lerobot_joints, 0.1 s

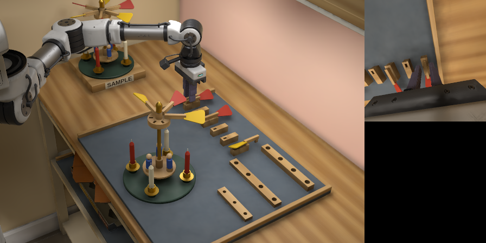R joints -50 89 87 87 -89 -92 143, 809 64 61, 1 -1 -100, -1 100 -1, 21. Torso joints 653. Base. Camera 69 -1061 973, 43 67 -60, 85 -52 2
{"j1.pos": -49.9, "j2.pos": 88.6, "j3.pos": 86.9, "j4.pos": 86.7, "j5.pos": -88.6, "j6.pos": -92.5, "j7.pos": 142.5, "grip.pos": 19, "t1.pos": 653.4, "forward.pos": 0.0, "left.pos": 0.0, "turn_left.pos": 0.0}

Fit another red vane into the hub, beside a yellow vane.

{"j1.pos": -49.9, "j2.pos": 87.6, "j3.pos": 87.5, "j4.pos": 86.8, "j5.pos": -87.6, "j6.pos": -91.8, "j7.pos": 142.5, "grip.pos": 19, "t1.pos": 653.4, "forward.pos": -0.2, "left.pos": 0.0, "turn_left.pos": 0.0}
